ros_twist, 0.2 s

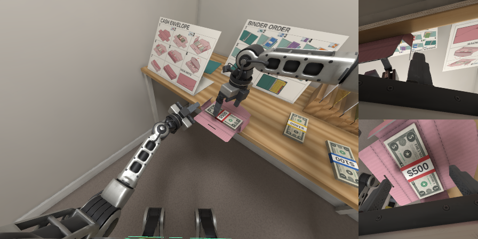R 505 -190 835, 1 4 -100, 52 -85 -3, 110. L 540 -68 818, 71 -70 0, 64 64 42, 0. Base. Camera 118 2 1200, 66 1 -75, 2 -100 0

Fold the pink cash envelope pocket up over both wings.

right_twist: {linear: {x: -0.012, y: -0.040, z: 0.076}, angular: {x: 0.30, y: 0.00, z: -1.64}}
right_gripper: {position: 0.110}
left_twist: {linear: {x: 0.050, y: -0.047, z: -0.003}, angular: {x: -0.08, y: 0.04, z: 0.00}}
left_gripper: {position: 0.000}
cmd_vel: {linear: {x: 0.000, y: 0.000}, angular: {z: 0.00}}
